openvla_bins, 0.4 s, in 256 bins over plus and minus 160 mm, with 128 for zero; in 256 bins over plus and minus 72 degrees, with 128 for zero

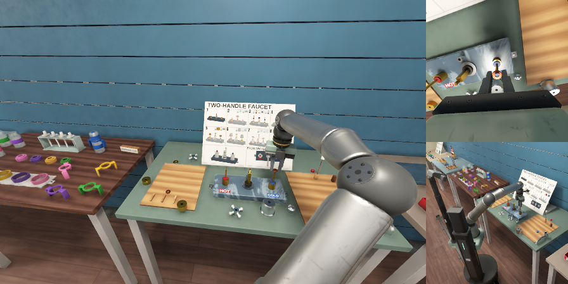R 271 114 725, 0 88 48, 96 14 -26, 21. Base. Camera 594, 0 -87 -49

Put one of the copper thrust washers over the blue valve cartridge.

128 138 134 127 127 130 41 128 128 128
